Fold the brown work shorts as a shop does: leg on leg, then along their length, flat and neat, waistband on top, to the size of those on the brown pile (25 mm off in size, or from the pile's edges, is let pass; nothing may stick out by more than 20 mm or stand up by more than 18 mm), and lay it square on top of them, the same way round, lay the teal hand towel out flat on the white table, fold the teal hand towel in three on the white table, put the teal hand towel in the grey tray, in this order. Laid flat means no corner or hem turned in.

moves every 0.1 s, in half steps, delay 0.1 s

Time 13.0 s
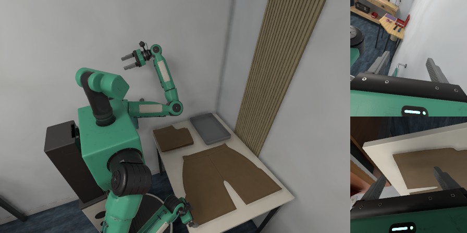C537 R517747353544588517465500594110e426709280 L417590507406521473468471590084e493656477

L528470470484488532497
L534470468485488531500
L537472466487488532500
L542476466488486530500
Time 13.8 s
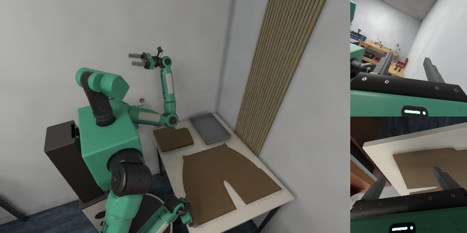C537 R517747353544588517465500594110e426709280 L435579493415470457463474589071e485678475

L560496467489482528495
L564500467489482528500
L566506468492482527497
L567512466493480526500
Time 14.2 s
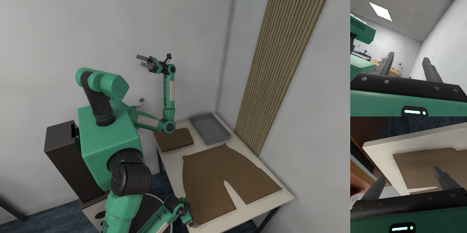C537 R517747353544588517465500594110e426709280 L449579485430449450457473586066e480688470

L567516466493480526500
L569520467493478526500
L569526467495478525495e455550498
L570534466498478524500e447552505
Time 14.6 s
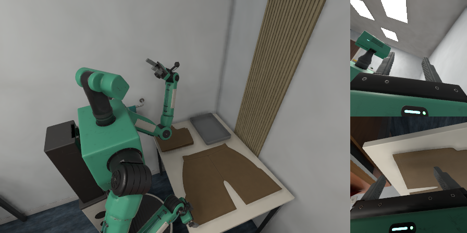C537 R517747353544588517465500594110e426709280 L465582478449434444450469581063e473698466

L569538467498478524500e450548495
L565542465498478524500
L563548464499478522495
L563554464502478522500
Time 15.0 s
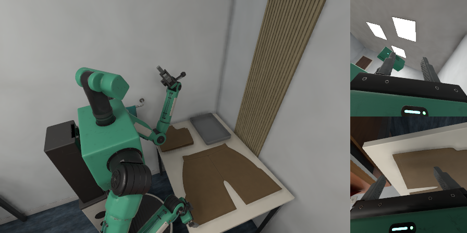C537 R517747353544588517465500594110e426709280 L481591471472426439444462573058e462709465

L562558463502478522497
L557564463502480522500
L554568464504480521500e451534473
L551572462507480520500e451532473
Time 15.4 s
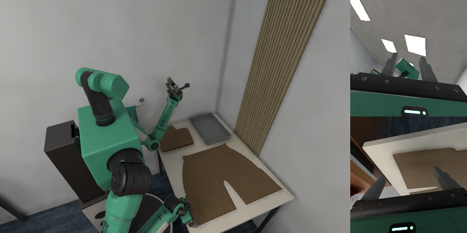C537 R517747353544588517465500594110e426709280 L495604462494423436440452564050e452717459

L548576460507480520495e447530472
L542580462507480520500e442528472
L538584461510480519500e442526472
L534588459511482518500
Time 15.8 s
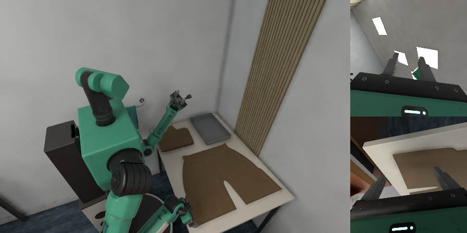C537 R517747353544588517465500594110e426709280 L506621454515427434439440552045e440724452

L528588458511482518495
L523590458514482517500
L517592457514484517500e439516470
L509568468509490512500
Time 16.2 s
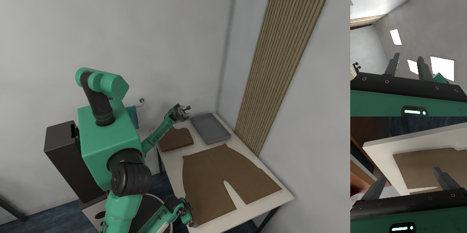C537 R517747353544588517465500594110e426709280 L513641444534436431442428538040e426729446

L502528485
hold
hold
hold
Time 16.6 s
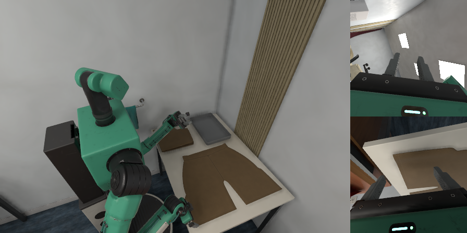C537 R517747353544588517465500594110e426709280 L514650440540440430444424533040e421730443

hold
hold
L495496502
hold
hold
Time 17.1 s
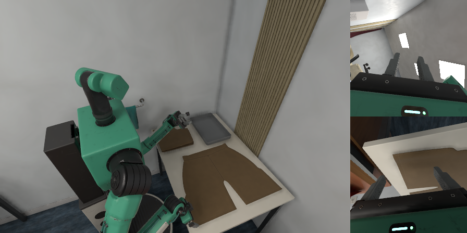C537 R517747353544588517465500594110e426709280 L514650440540441430444424532040e421730443

L496498500
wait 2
L497496501
L498492503498498499500e500500504
L500486504494498499500e498502508
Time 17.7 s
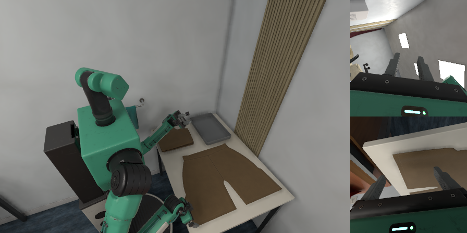C537 R517747353544588517465500594110e426709280 L514649440540440430444424533040e420730443

L502480505489496499500e496502511
L502476508488496498500e494502515
L502472513485496498500e493500521
L504468514480494498500e491502525
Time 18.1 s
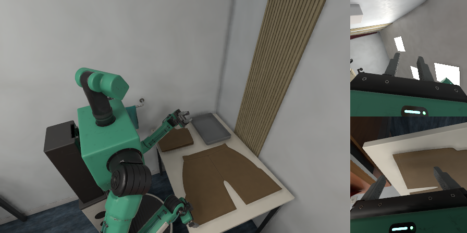C537 R517747353544588517465500594110e426709280 L515645442541435437442427537040e420730446

L506466517477494501500e492502527
L512470520475494504500e490502531
L516474520473492508500e488500534
L520480522470492513500e486500538
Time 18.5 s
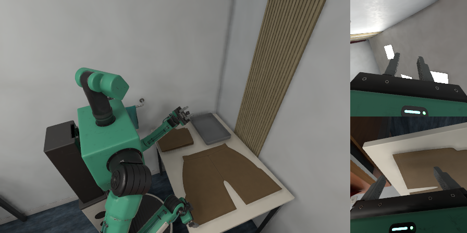C537 R517747353544588517465500594110e426709280 L517638446545426451442434547040e418731452

L526488524470492517500e485498540
L531500522470492525500e486496542
L538516519470492529500e485496544
L542532514471494536500e484494546
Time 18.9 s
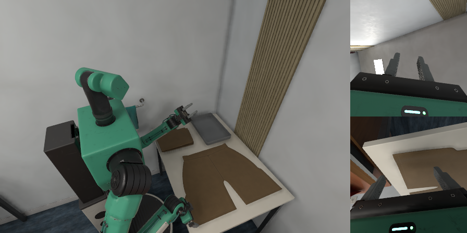C537 R517747353544588517465500594110e426709280 L524637450560425471449437558040e415730461

L543552508474494543500e482492549
L543572501479494550500
L541594493482496556500
L532610488486496561500e481486551
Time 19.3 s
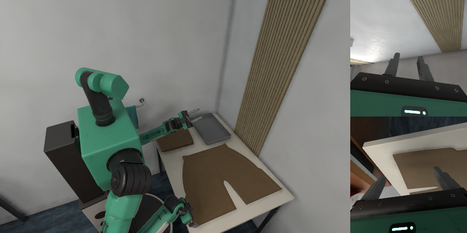C537 R517747353544588517465500594110e426709280 L534650451583446486468434568040e411729472

L521626482491498566500e481486551
L510640483491498569500
L500650491484496569500
L490648506475490569500e488494518
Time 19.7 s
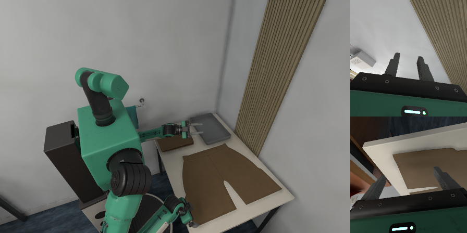C537 R517747353544588517465500594110e426709280 L538680448599491491501432574040e406726481

L482644520463480566500e493498505
L474636529456470562500e494504490
L466628532454462557500e496508479
L457618528456460553500e496508475
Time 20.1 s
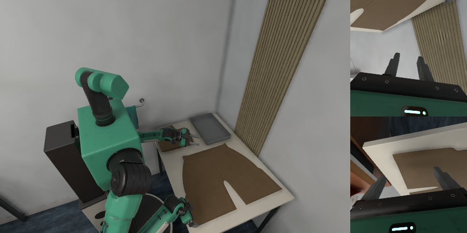C537 R517747353544588517465500594110e426709280 L534711453592538503513461591040e404726482

L449604522461460549500e498508476
L446590515466460545500e499508477
L446578511471462539500e498506478
L448566507476464535500e499506481
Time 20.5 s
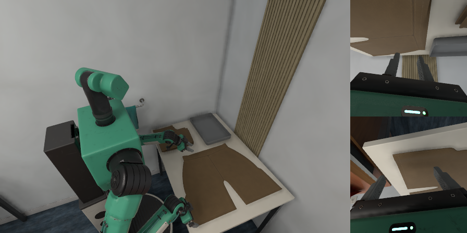C537 R517747353544588517465500594110e426709280 L524733457570570513492490599040e402728477

L450554504481468530500e500506484
L455542502485474526500e501504487
L462530502490480522500e500502488
L470522500494486515500e500502491
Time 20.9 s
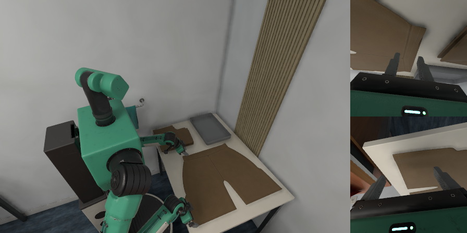C537 R517747353544588517465500594110e426709280 L514745458550585516471499596040e401729473

L482512499495490509500e500502496
L491504500
hold
hold
hold
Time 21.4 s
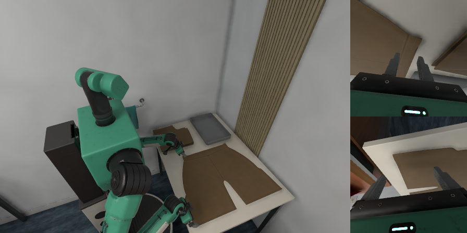C537 R517747353544588517465500594110e426709280 L511747458544588516465500594040e401729472

hold
hold
L500500500
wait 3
R503510499500500500485 L501508503
R505522498500500500470 L503520506500500500497
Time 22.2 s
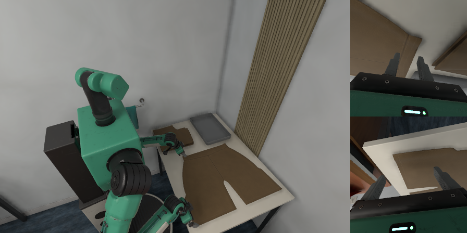C537 R517747353544588517465500594110e426709280 L511747458544588516465500594040e401729472

R506526497 L503526506
R506524497500500500480 L504524505
R508524498 L504524505
R507524499500500500485 L504524505
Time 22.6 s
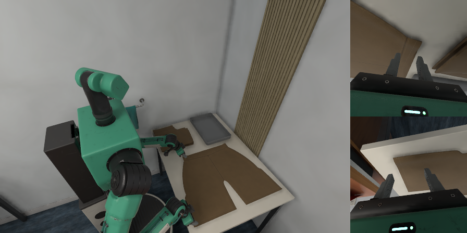C537 R519753353544588516465500594064e427710281 L512753460544588516465500594037e401729472

R507524499 L503524506
R506524497498500499485 L503524506500500500497
R508524498 L504526505
R505524498 L504524505
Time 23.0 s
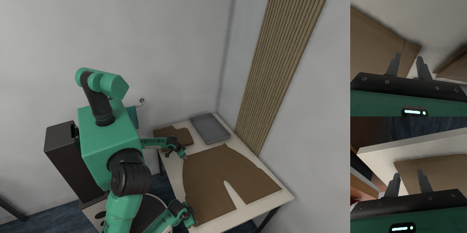C537 R521759352544588516465500594034e428711281 L513758461544588516466500594034e400729472

R503516499 L503516504
R500510500 L501510503
R500508500 L500508500
R500508500 L500508500
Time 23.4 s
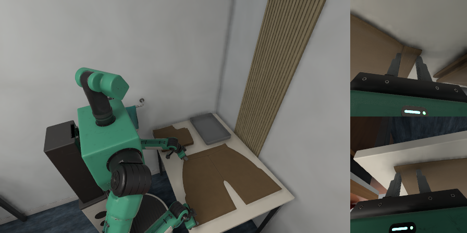C537 R522763352544588516465500594034e428711282 L514763462544588516466500594034e400729472

R500508500 L500508500
R500508500 L498508499
R499508502 L498508499
R499506502 L499506502
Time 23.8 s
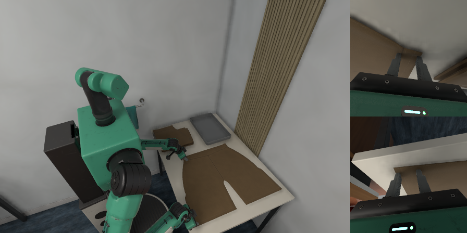C537 R523765352544588516465500594034e428712283 L515765462544588516466500594034e400729471

L499504502
R498502499
hold
hold
R499502502500500500495 L498502499500500500496
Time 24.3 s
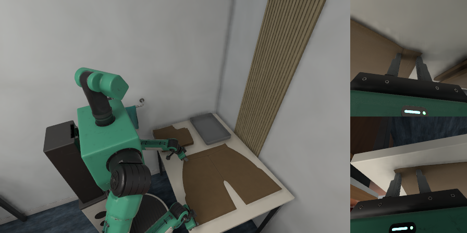C537 R523766352544588516465501594034e428712283 L515765462544588516466500594034e400729471

R498502503500500500490 L499502497500500500492
R496502503 L500502496
R495502504502500501497 L500502496499500502496
L500502496
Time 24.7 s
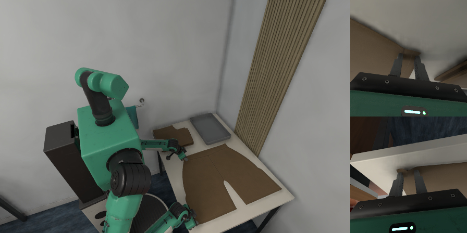C537 R523766353544588516465501594021e428712283 L515765461544588516466500594022e400729471

R497502505499500502496 L500502496500500500496
R497502505 L500502496
R495502504500500500496 L500502496500500500495
R495502504 L500502496
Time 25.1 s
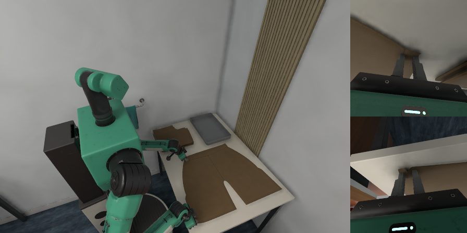C537 R522766354544588516465501594014e428712284 L515765460544588516466500594014e401730471

R495502504500500500496 L500502496500500500496
R497502505 L500502496
R497502505502500501495 L501502494500500500494
R497502505502500501495 L500502496499500502494
